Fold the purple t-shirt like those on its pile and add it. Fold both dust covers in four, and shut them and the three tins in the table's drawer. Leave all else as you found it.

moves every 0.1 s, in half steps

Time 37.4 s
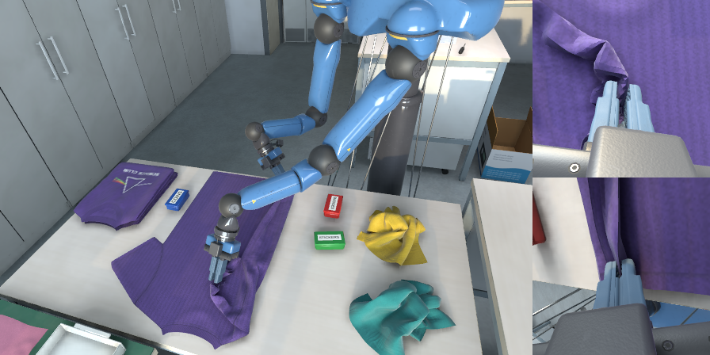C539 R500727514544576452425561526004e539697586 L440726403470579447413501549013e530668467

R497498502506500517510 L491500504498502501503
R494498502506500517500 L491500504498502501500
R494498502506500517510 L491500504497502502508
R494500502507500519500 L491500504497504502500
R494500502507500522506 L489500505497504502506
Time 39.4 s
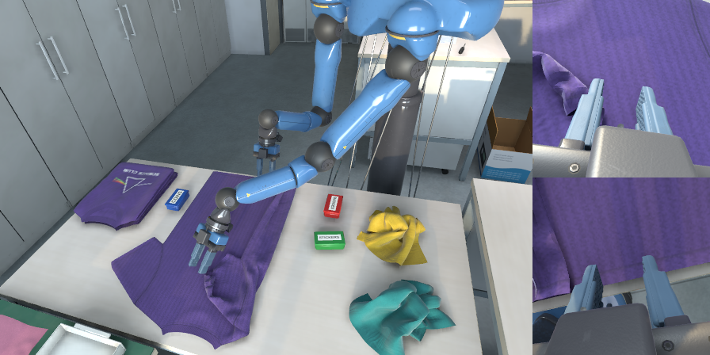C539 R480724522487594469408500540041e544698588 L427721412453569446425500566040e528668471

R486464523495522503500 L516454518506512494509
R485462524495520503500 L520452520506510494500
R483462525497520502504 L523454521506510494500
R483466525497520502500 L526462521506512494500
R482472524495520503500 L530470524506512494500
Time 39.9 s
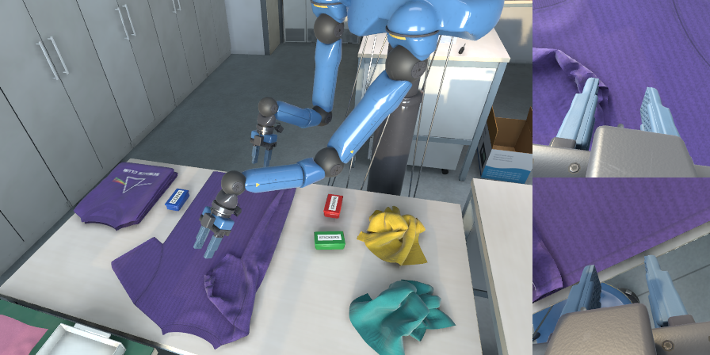C539 R475714529478592469418500558045e544698589 L433709417451575455433501574044e535675472

R483474525496520505500 L535474525506510494500
R483474525498520504500 L542476528505510492500
R481476526498520504500 L550478530505510492500
R481478526496520505500 L556478531505512492500
R481478526496520505500 L561478532505512492500
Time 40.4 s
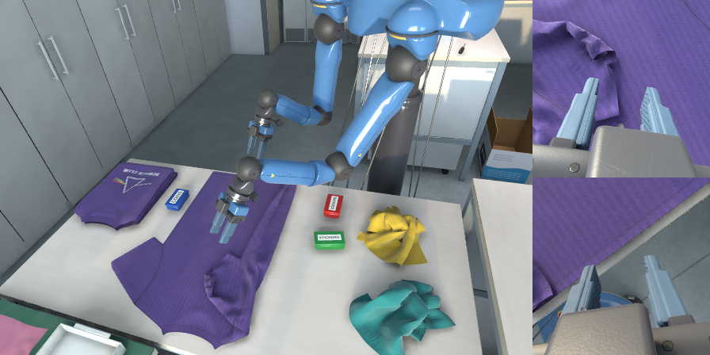C539 R470708537468590471431499572045e545698590 L447702426452580464442502581044e544682475

R481478526496520505500 L568480535506510494500
R482480528498520504500 L573484536506510494500
R482480528498520504500 L579486537505510492500
R481482529496520505500 L585488540505510492500
R481482529496520505500 L589490542505512492500
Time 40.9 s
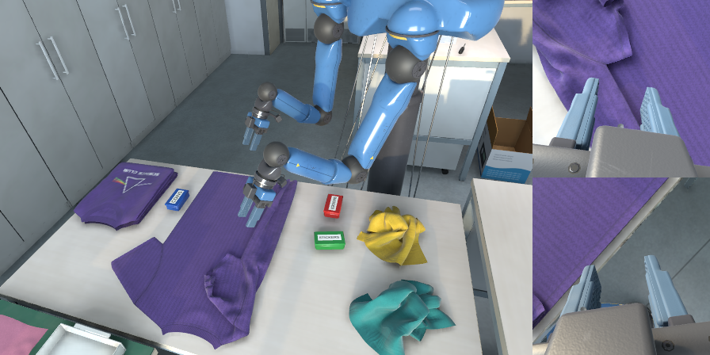C539 R465702545459588475446500584045e545698591 L469698437453584473451501587044e557690479

R482484531498520504500 L595492544505512492500
R482486528498520504500 L591496541505510492500
R489492516 L557500525
hold
R498500501500500500500 L500502500502500499500
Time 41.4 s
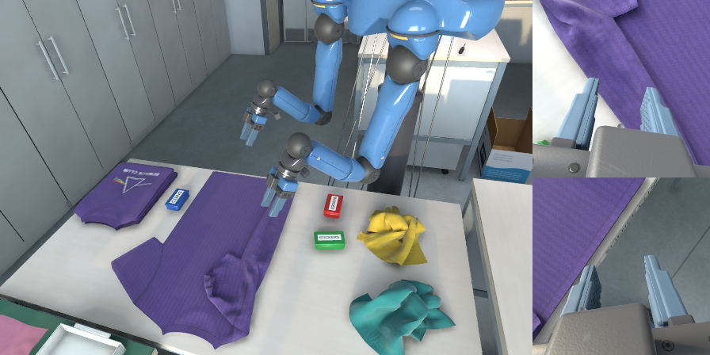C539 R462700549455587478456500590045e544698591 L484697444455586477456501590044e568695484

hold
hold
hold
B500498503
B500494508
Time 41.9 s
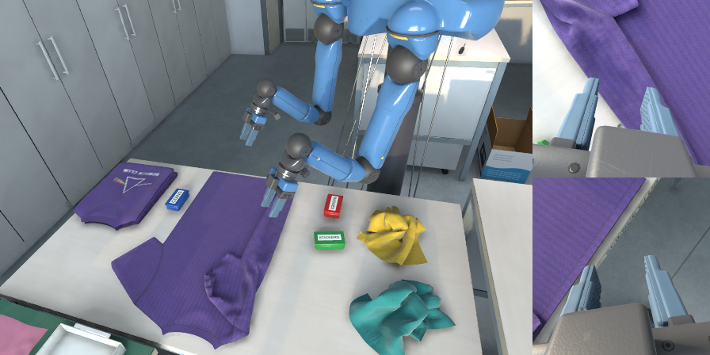C539 R462700549455587478455500589045e544698591 L484697444455587478456500590044e568694484

R500500500 B500489513
B500484518
B500479523
B501475528
B501472532
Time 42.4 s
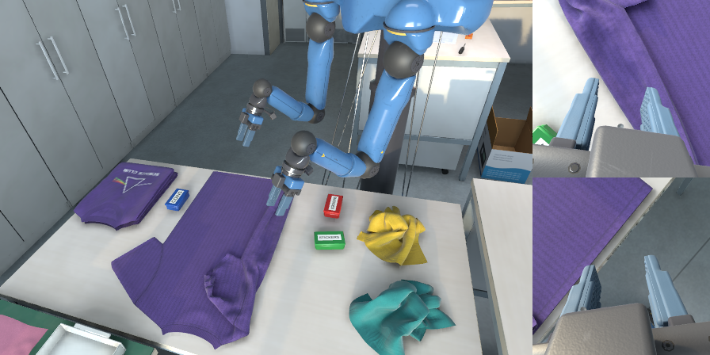C539 R458700548457587474448500585045e537698596 L489697445457587474448500585044e570694491

B501468537
L500500500 B501464542
B502460547
B502457550
B502453554
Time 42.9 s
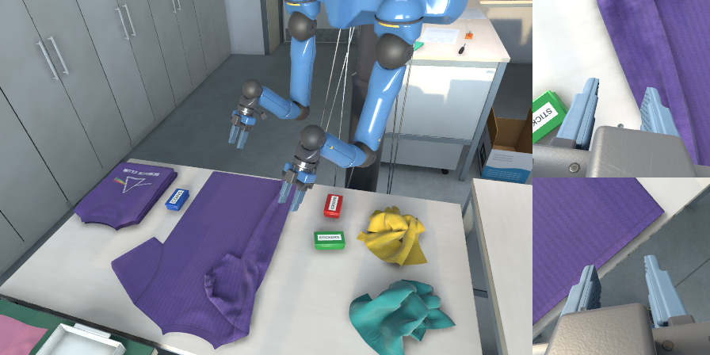C539 R451700544463587467433500575045e521698605 L500697448463587467434500575044e571694507

B503450558
B503447561
B503445564
B504443566
B504441569
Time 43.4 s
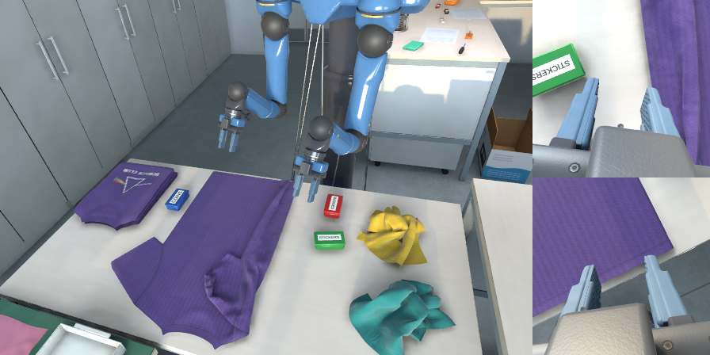C539 R442700537472587459417500556045e496698613 L513697456472587458417500556044e567695530

B504439571
B504437573
B504436573
B504436574
B505436575
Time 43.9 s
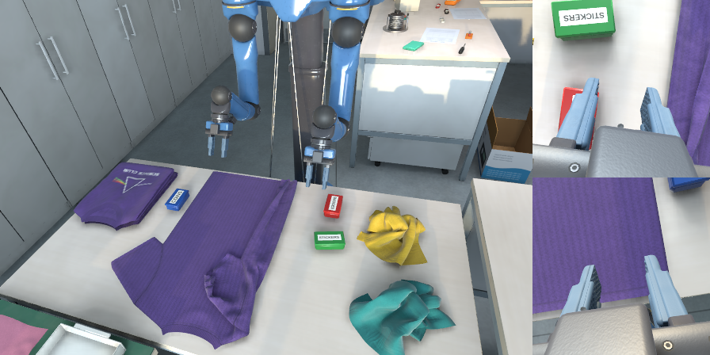C539 R434700526485587452405500530045e465698615 L525697469485587452405500531044e557695555

B505435576
B505435575
B505436575
B504437574
B504438573
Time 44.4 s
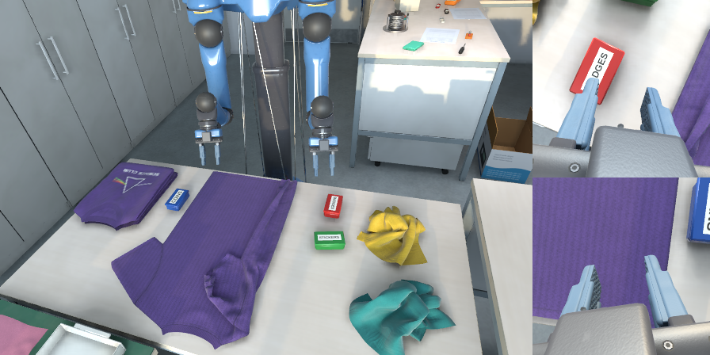C539 R430700513499587450400500501045e433698607 L534697485499587450400500502044e539695576

B504439571
B504440569
B503442566
B503445564
B503448562
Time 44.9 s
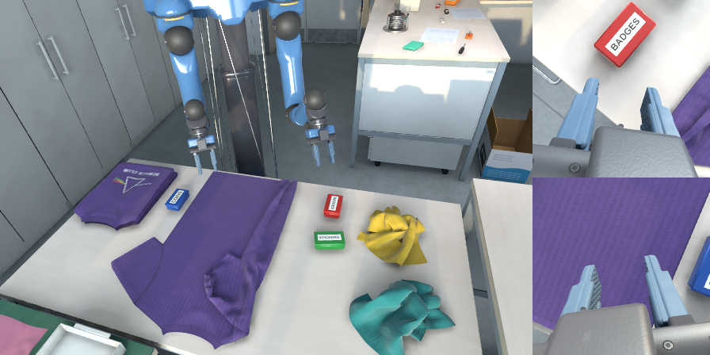C539 R429700501512587452403500475045e408698592 L537697501513587451403500476044e518695590

B503450558
B502453554
B502456551
B502460547
B501464542
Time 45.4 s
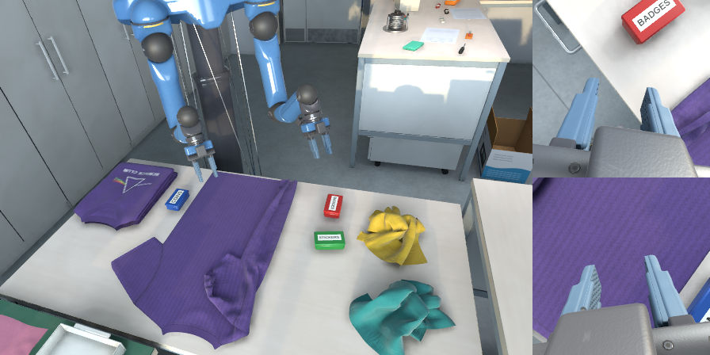C539 R431700492522587455410500457045e391698576 L536697513522587455410500457044e499695597

B501468538
B501471534
B501475529
B500480523
B500484518
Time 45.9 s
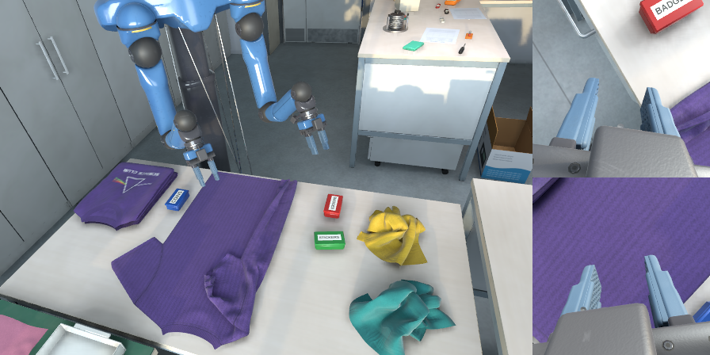C539 R433700487526587458415500447045e383698565 L535697519527587458415500447044e488695600

B500488513
B500493509
hold
hold
hold
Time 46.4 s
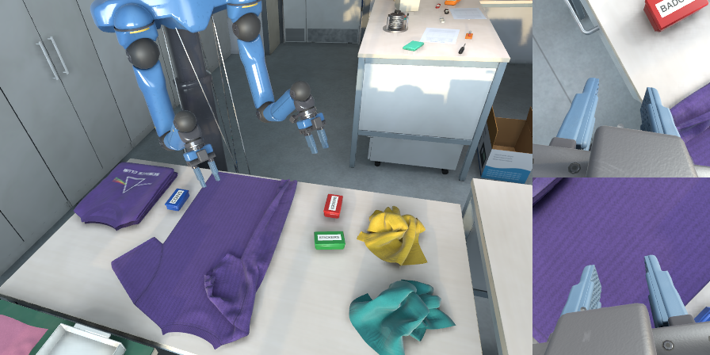C539 R434700486528587458417500445045e382698563 L535697521528587458416500445044e485695600

hold
hold
hold
E493500
E472501
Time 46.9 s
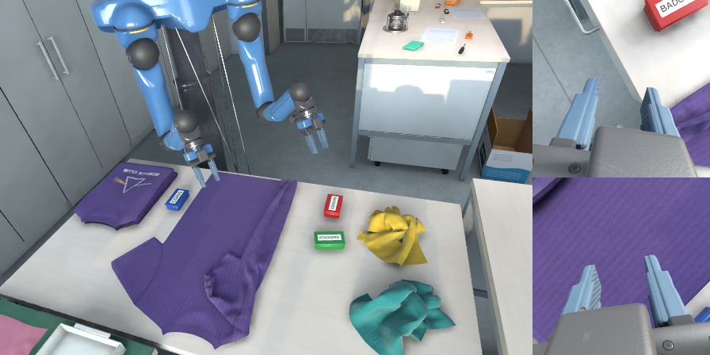C539 R433700486528587458417500445045e382698563 L535697521528587458416500445044e485694600

E440502
E407503
E381504
E365504
E363504
